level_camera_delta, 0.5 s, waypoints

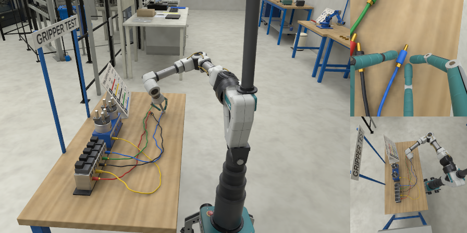R -68 883 1654, 21 81 54, 96 -7 -27, 18, tips 0 -29 199, 8 4 199, -8 4 199. Base. Camera 917, 1 49 87, 100 -1 0

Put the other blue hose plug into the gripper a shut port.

R501524506500499501499t500500500i500500500m500500501 B500500500
